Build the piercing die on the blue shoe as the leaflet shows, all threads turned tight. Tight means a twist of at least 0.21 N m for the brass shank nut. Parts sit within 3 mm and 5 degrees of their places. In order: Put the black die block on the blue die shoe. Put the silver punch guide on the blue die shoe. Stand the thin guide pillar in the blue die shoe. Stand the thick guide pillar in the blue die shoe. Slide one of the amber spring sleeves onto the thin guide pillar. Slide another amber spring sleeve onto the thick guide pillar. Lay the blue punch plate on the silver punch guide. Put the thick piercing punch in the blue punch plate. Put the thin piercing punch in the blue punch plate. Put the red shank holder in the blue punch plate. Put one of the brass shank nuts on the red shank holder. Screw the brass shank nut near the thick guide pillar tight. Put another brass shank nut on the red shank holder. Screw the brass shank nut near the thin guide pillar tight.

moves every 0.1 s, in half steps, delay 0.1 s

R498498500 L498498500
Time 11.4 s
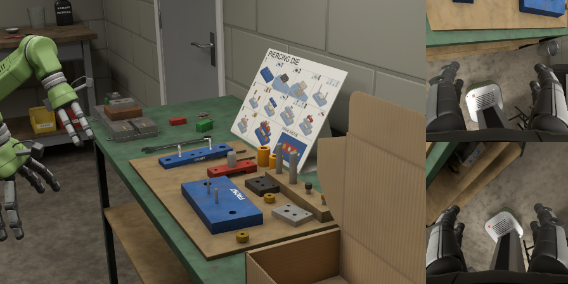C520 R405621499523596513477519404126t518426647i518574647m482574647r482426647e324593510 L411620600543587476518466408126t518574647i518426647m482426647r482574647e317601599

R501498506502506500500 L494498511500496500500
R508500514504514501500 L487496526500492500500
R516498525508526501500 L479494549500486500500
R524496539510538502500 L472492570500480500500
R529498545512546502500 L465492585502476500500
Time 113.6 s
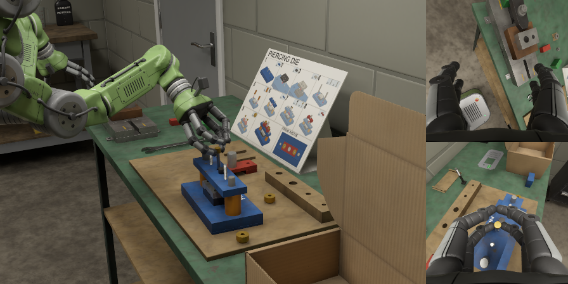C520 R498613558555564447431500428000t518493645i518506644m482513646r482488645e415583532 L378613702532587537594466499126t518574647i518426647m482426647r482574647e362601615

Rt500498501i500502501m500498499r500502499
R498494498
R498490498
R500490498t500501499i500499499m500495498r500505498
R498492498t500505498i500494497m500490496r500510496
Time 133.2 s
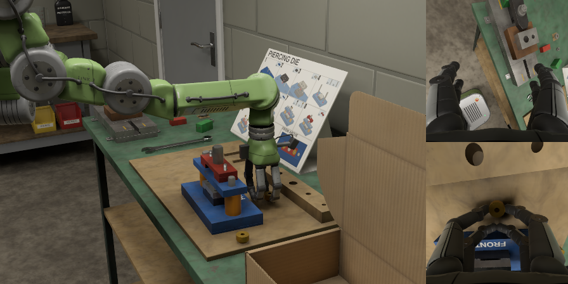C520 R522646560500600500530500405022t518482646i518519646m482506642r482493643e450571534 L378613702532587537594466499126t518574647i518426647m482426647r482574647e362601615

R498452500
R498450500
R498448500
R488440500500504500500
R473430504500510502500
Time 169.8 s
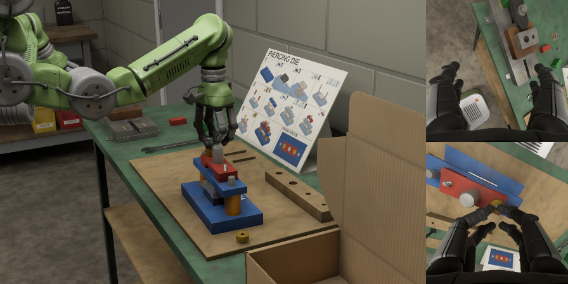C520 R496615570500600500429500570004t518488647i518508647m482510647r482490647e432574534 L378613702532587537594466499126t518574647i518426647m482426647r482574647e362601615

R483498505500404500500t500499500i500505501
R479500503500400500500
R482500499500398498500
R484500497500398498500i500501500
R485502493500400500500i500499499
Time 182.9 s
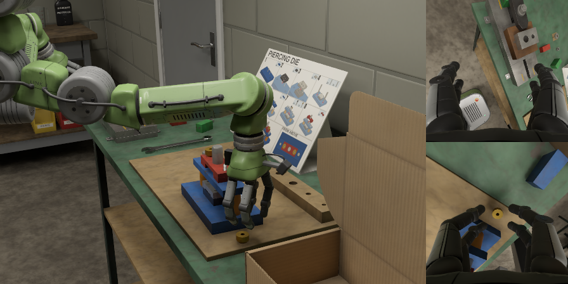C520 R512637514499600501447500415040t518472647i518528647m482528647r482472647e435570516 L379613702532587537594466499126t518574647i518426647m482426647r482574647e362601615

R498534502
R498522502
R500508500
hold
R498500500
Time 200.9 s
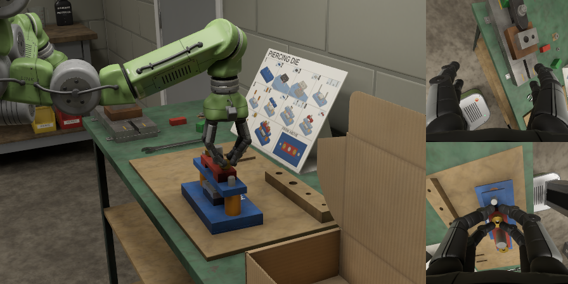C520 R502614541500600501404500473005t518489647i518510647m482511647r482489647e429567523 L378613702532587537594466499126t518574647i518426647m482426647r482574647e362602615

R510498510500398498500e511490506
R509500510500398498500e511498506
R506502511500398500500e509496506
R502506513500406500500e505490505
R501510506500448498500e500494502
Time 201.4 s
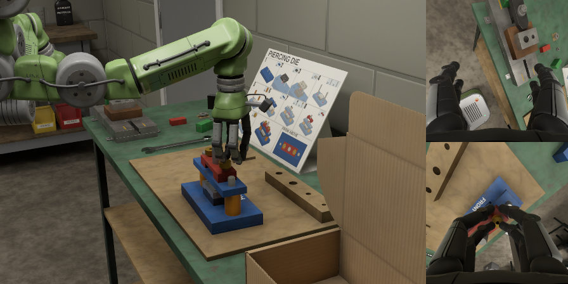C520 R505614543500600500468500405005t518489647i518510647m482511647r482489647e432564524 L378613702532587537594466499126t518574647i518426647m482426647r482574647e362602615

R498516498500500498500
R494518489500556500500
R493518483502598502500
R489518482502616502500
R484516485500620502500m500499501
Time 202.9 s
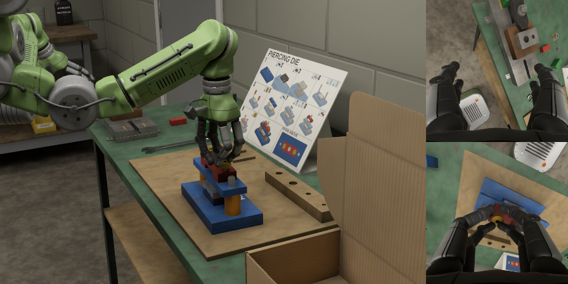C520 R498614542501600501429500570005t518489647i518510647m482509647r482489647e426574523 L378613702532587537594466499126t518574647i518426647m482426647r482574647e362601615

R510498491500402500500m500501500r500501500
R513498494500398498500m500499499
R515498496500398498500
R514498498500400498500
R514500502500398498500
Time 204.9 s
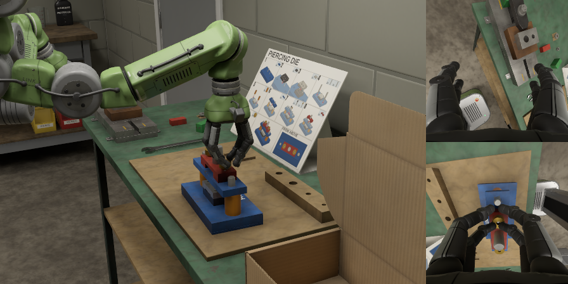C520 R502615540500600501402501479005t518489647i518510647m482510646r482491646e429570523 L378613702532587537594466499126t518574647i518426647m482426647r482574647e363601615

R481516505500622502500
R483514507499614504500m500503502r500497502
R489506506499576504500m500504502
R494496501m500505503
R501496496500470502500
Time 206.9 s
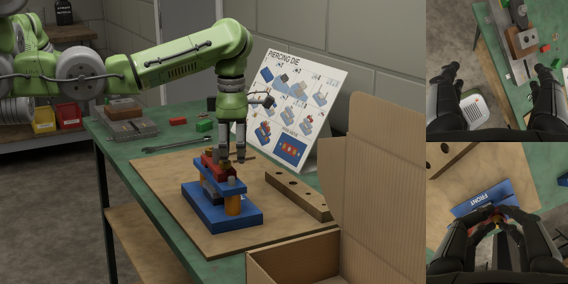C520 R505615544500600500488500401005t518489647i518510647m482510646r482490646e432561525 L378613702532587537594466499126t518574647i518426647m482426647r482574647e362601615

R489518482502616500500
R484518485500620502500m500500501r500499501
R482516489500622502500
R479516492500622502500
R478516496500622502500
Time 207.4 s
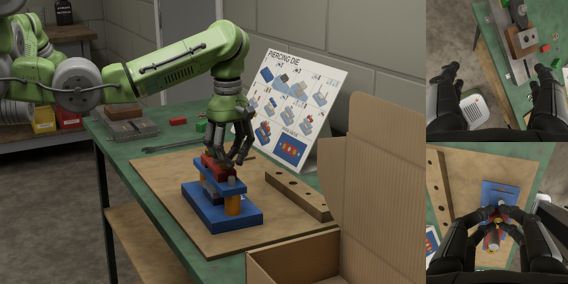C520 R503615541500600501409501458005t518489647i518510647m482511646r482490646e429567523 L378613702532587537594466499126t518574647i518426647m482426647r482574647e362601615

R480516501498620502500
R479516505498620502500m500501502r500498502
R481516507499612504500m500502502
R487516506499572504500
Rm500504502r500498502
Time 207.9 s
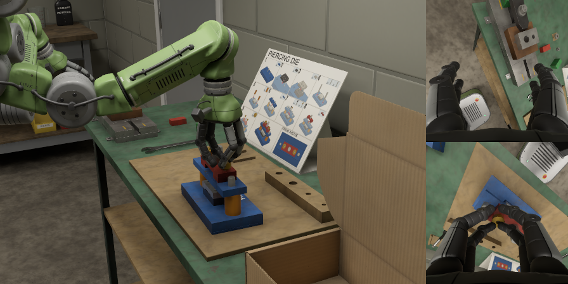C520 R498615541502600501420501561005t518489647i518510647m482508646r482490646e426574523 L378613702532587537594466499126t518574647i518426647m482426647r482574647e362601615

R496516499499506504500
Rm500505502
R496514499
R496506501499508504500r500497502
R496496501499504504500m500506503
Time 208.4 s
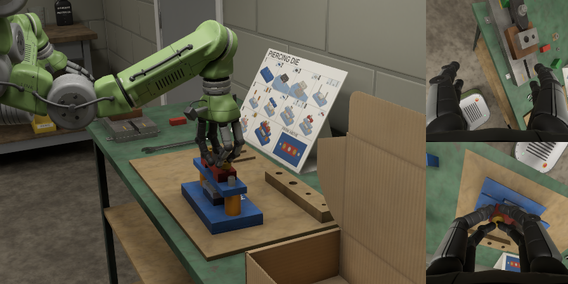C520 R498615542501600500428501569005t518489647i518510647m482509646r482490646e426575523 L378613702532587537594466499126t518574647i518426647m482426647r482574647e362601615

R501496496500466502500
R508498491500424500500m500502501
R510500490500404500500m500500499r500501499
R512500492500398500500m500499499r500502499e506472499 Le500500502
R513498496500398500500m500499499
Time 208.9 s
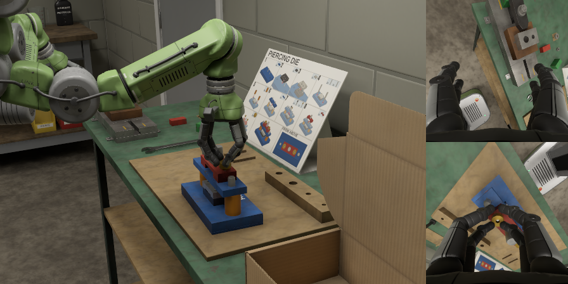C520 R500614541500600500402500521005t518489647i518510647m482512648r482488647e427571523 L378613702532587537594466499126t518574647i518426647m482426647r482574647e362601615

R514498500500398498500m500499499
R514498502500398498500m500499499
R511500506500398498500
R510500510500398498500m500499500e511492504
R509498510500398500500e511496506
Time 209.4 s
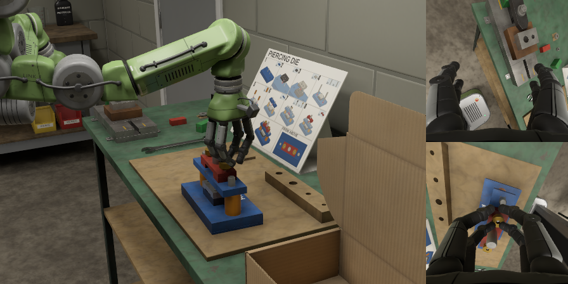C520 R504614542500600500428500431005t518489647i518510647m482511646r482489647e430565523 L378613702532587537594466499126t518574647i518426647m482426647r482574647e362601615

R504500511500398500500e509500506
R504504513500406498500
R501512506500448498500
R496516497500500500500
R494518489500554500500r500499500
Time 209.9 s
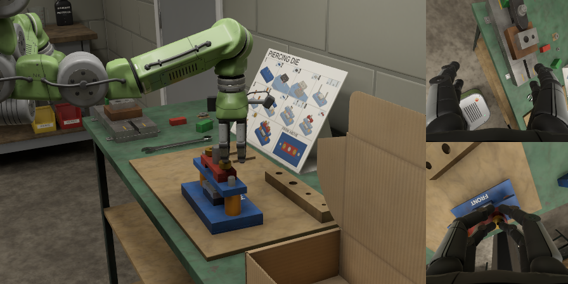C520 R505615545501600500490500401005t518489647i518510647m482510646r482490646e432564525 L378613702532587537594466499126t518574647i518426647m482426647r482574647e362602615

R491518482502598502500
R487516482502616502500m500500501
R482516485500620502500r500499501e485522493
R480516488500620502500
R479516494500620502500m500501502
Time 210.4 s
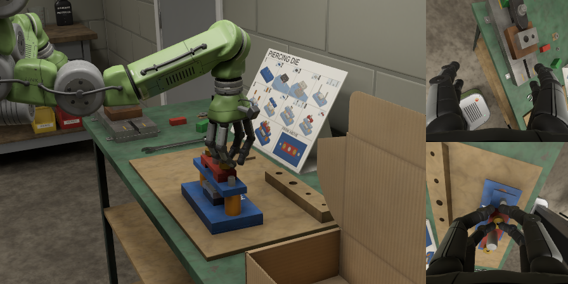C520 R503615541500600501415501448005t518489647i518510647m482509646r482490646e430568523 L378613702532587537594466499126t518574647i518426647m482426647r482574647e363602615

R476516496498622502500m500502502r500498502
R478516500498622502500
R479516505499620504500m500504502
R481514507501612504500m500505503
R485504506499576504500
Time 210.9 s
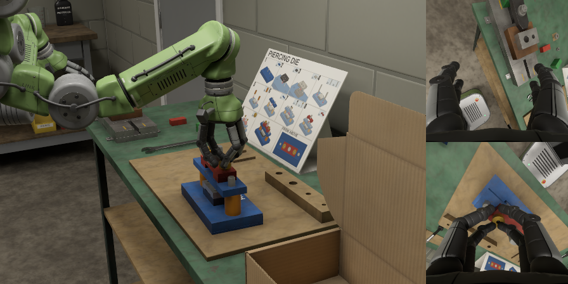C520 R499615541502600501415501553005t518489647i518510647m482508646r482490646e427575523 L378613702532587537594466499126t518574647i518426647m482426647r482574647e362602615

R491496503m500506503e498488502 Le500500498
R501496496499472504500r500498502e500476500
R506498491500424502500r500499501
R510498490500402500500r500501500
R512500492500398498500m500500499r500502499
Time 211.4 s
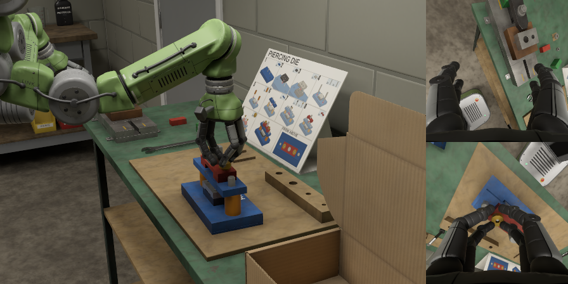C520 R499614541500600500408500539005t518489647i518510647m482513648r482488648e427572523 L378613702532587537594466499126t518574647i518426647m482426647r482574647e363601615

R515500496500398498500m500499499
R514500500500398500500m500498499r500501499
R514498502500398500500m500498499
R513498504500398498500
R511498508500398498500
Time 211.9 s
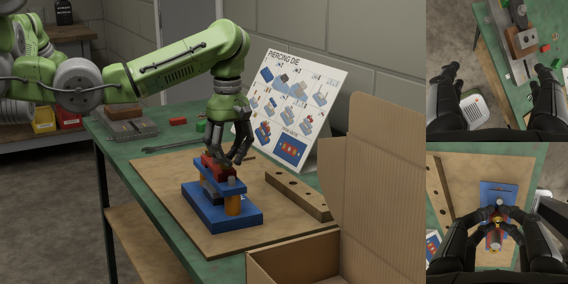C520 R503614541499600500416500446005t518489647i518510647m482511647r482490647e430567523 L379613702532587537594466499126t518574647i518426647m482426647r482574647e363601615

R506500511500398498500e507496505
R504500513500398498500e507500505
R502504513500406500500e505492505 Le500502500
R501510506500448500500
R498516498502500500500
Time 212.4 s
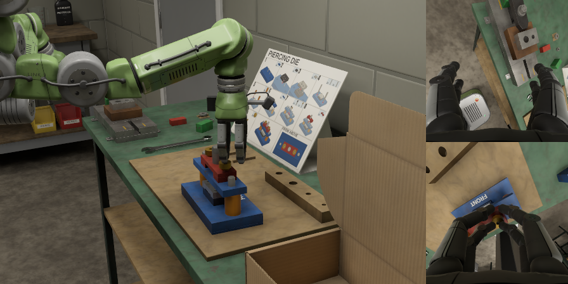C520 R505615545500600500489500401005t518489647i518510647m482510646r482490646e432564525 L378613702532587537594466499126t518574647i518426647m482426647r482574647e362601615

R496518489502554500500
R493516483500598500500
R487516482500616502500e485524493
R484516485500620502500m500500501r500498501e483522493
R482516489500622502500
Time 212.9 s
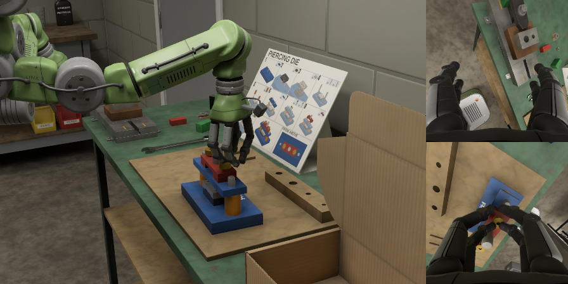C520 R504615542500600501428501430005t518489647i518510647m482511646r482490646e431567524 L378613702532587537594466499126t518574647i518426647m482426647r482574647e362601615

R479516492500622502500m500500502
R478516496498620502500
R478516500498620502500r500498502
R479516506500620502500r500498502
R482514509499614504500m500503502
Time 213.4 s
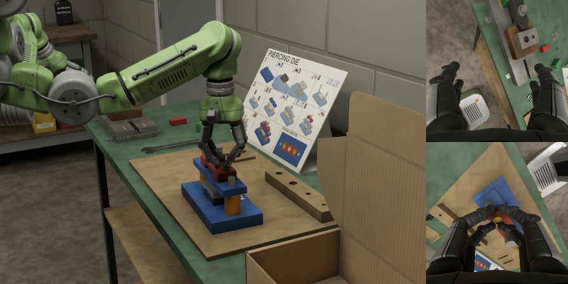C520 R499615541502600501406501533005t518489647i518510647m482508646r482490646e427573523 L378613702532587537594466499126t518574647i518426647m482426647r482574647e362602615

R487506506499578504500
R494496501499530504500m500504502e498490500 Le500498500
R501496496499470504500m500504502
R506498491500422502500m500502501
R510498490500402500500m500500499r500501500
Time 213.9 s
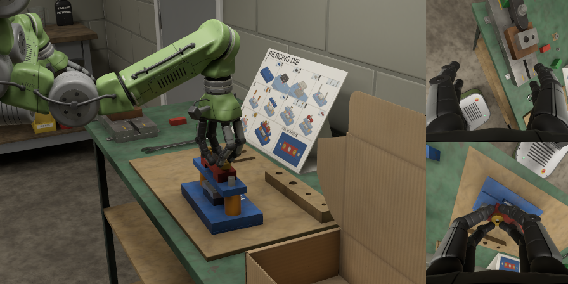C520 R499614542500600500417500555005t518489647i518510647m482511648r482488648e427573523 L379613702532587537594466499126t518574647i518426647m482426647r482574647e362602615

R512498492500400498500r500501499
R515498496500398498500
R514500500500398500500r500501499
R513500504500398500500
R513498506500398498500
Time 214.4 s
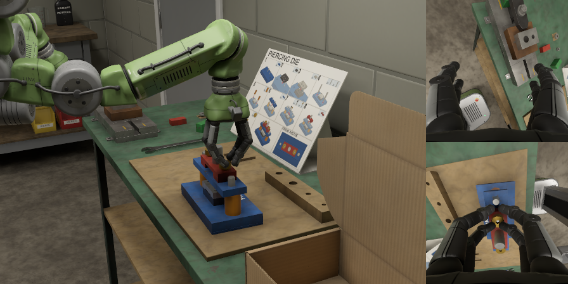C520 R502614541499600500407499464005t518489647i518510647m482511647r482489647e429568523 L378613702532587537594466499126t518574647i518426647m482426647r482574647e362602615

R511498508500398498500
R507500509500398498500e508492503
R504500511500398498500e505496505
R502504513502406500500e503486505 Le500498502
R501510506502448500500
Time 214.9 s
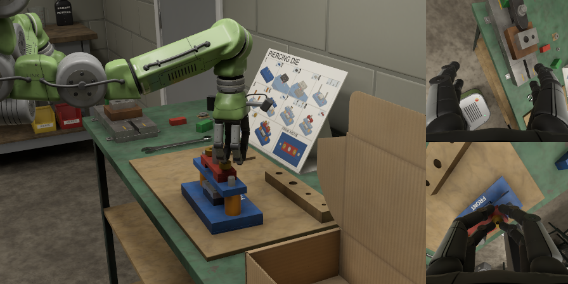C520 R505615544500600500477500403005t518489647i518510647m482511647r482489647e431564524 L378613702532587537594466499126t518574647i518426647m482426647r482574647e362602615

R498516498500500500500
R496516489500556500500
R493516483500598500500m500500501
R489516482500616500500r500499501
R484516485500620502500
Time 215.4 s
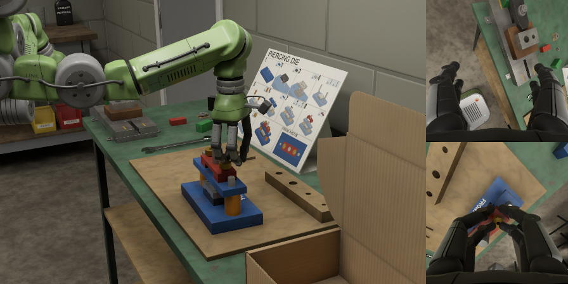C520 R505615543500600501445501416005t518489647i518510647m482511646r482490646e431565524 L378613702532587537594466499126t518574647i518426647m482426647r482574647e362601615

R482516489500620502500
R479516492500620502500
R478516496500622502500m500500502
R478516500498620502500r500498502
R479516505497620504500
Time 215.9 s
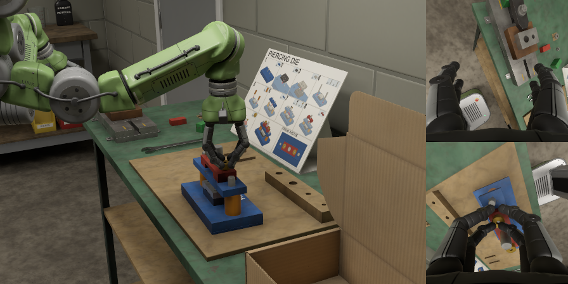C520 R501615540501600501401501512005t518489647i518510647m482509646r482490646e428571523 L378613702532587537594466499126t518574647i518426647m482426647r482574647e362602615

R483516507499614504500m500502502
R489516506499572504500m500503502
Rm500504502
R496516499499506504500m500505502
hold
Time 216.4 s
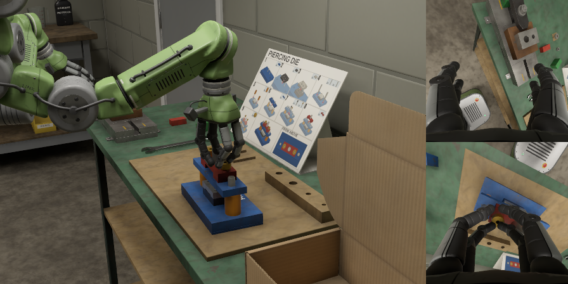C520 R498615542501600501427501569005t518489647i518510647m482508646r482490646e427576523 L378613702532587537594466499126t518574647i518426647m482426647r482574647e362601615

R496514499m500506502r500498502
R496506501499508504500
R496496501500504502500m500507503
R501496496500466502500
R508498491500422502500m500503501
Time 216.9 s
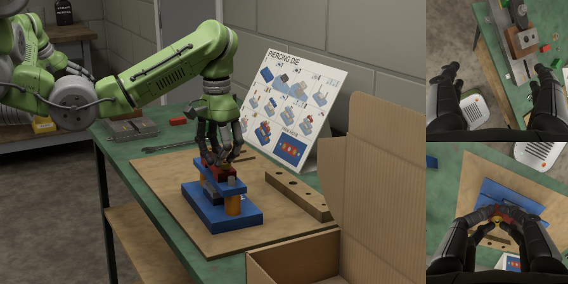C520 R498614542501600500426500567005t518489647i518510647m482513648r482488648e426575523 L378613702532587537594466499126t518574647i518426647m482426647r482574647e362602615

R510498490500402500500m500500499r500501499
R512500492500398498500
R513500496500398498500m500498499e508474501 Le498500500
R514498500500398500500m500498499r500501499
R513498504500400500500
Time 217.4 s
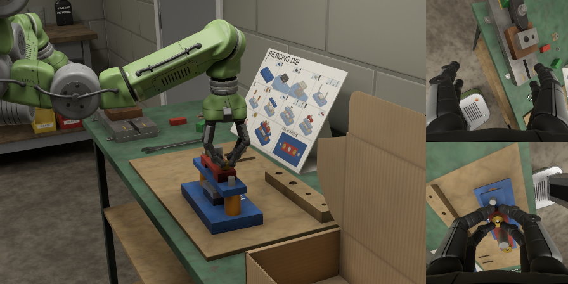C520 R502614541500600500402500482005t518489647i518510647m482513647r482489647e428569523 L378613702532587537594466499126t518574647i518426647m482426647r482574647e362602615

R513498506500400498500
R511498508500398498500m500499500
R507500509500398498500e507492505
R504502511500398498500e505496505
R504506513500406498500e503490505
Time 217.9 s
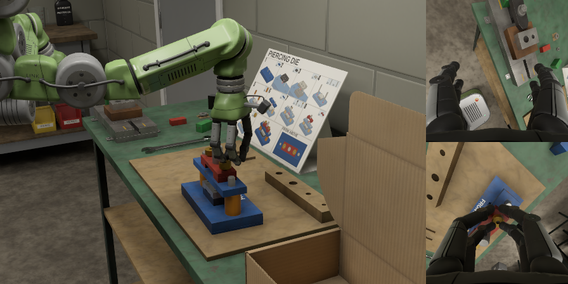C520 R505615543500600500459500409005t518489647i518510647m482511647r482490646e431564524 L378613702532587537594466499126t518574647i518426647m482426647r482574647e362602615

R501510506502448500500e502492502
R498516498500500500500e498506500
R496516489500556500500e494516497
R493516483500598500500r500499501
R489516482502616502500
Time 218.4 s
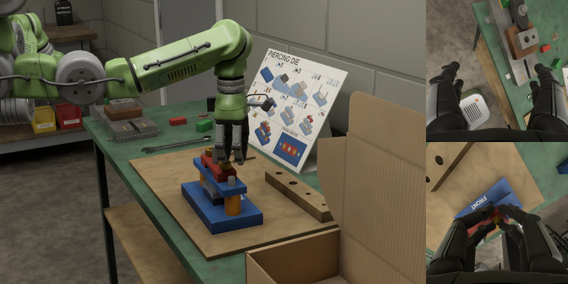C520 R505615543500600500464500407005t518489647i518510647m482510646r482490646e432563524 L378613702532587537594466499126t518574647i518426647m482426647r482574647e363601615

R484516485500620502500
R482516489500620502500
R479516492500620502500
R478516498500620502500m500500502r500498502
R477516502498622502500
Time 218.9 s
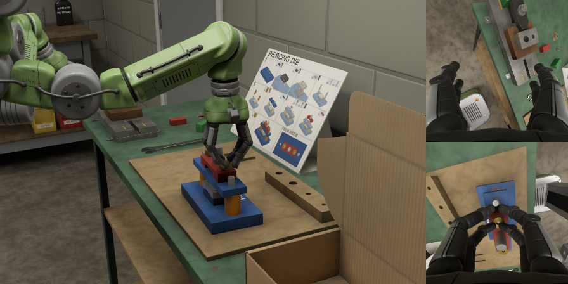C520 R502615540500600501401501489005t518489647i518510647m482510646r482491646e429570523 L378613702532587537594466499126t518574647i518426647m482426647r482574647e363601615

R479516505498622502500
R481514507499612504500m500503502r500497502
R487506506499576504500
R492496501499530504500m500504502
R501496496500470502500m500504502
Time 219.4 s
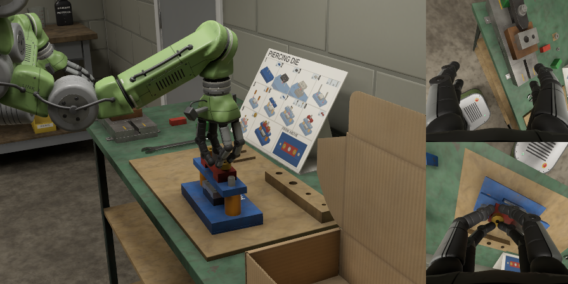C520 R498615542501600500429500570005t518489647i518510647m482509647r482489647e426575523 L378613702532587537594466499126t518574647i518426647m482426647r482574647e362601615

R508498491500424502500m500502500
R510498490500404500500m500500499r500501499
R512498492500398500500r500502499
R513500496500398500500
R514500500500398498500
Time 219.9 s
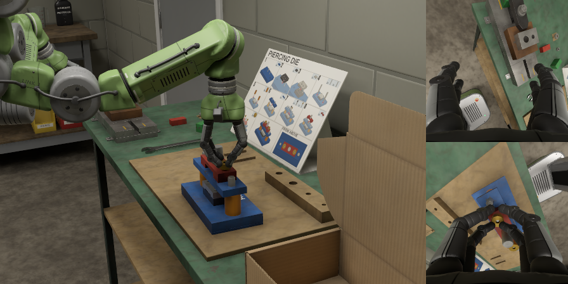C520 R501614541499600500400499502005t518489647i518510647m482511647r482489647e428571523 L378613702532587537594466499126t518574647i518426647m482426647r482574647e362601615

R513498504500398498500
R513498506500398498500
R509498508500398500500
R507500509500398500500
R506502511500398498500
